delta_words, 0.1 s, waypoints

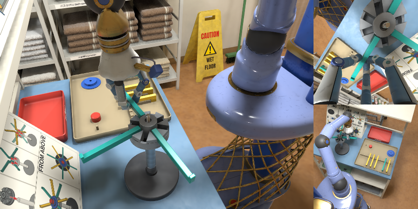R -78 373 437, 5 100 3, -87 6 -49, 7, tips 0 -18 146, 8 5 144, -5 5 146. Base. Camera 585, -1 66 75, 100 2 0

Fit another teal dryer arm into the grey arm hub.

R down 7 tipaway 0 close 7t500510496i493495495m507491494 B500500500
